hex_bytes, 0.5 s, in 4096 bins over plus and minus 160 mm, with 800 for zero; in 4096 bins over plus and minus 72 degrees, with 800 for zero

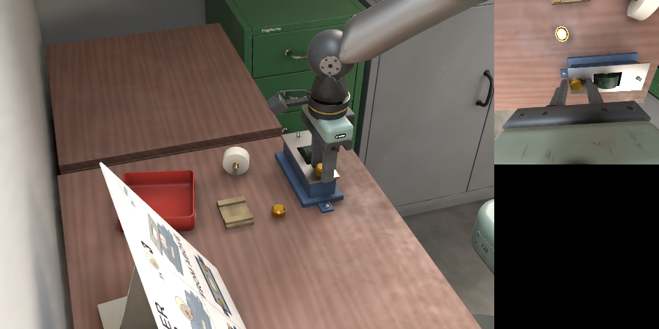R 132 705 896, 0 100 0, -30 0 95, 35. Camera 774, 0 61 79, 100 0 0

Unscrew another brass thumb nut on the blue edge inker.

800800800801800807FF8
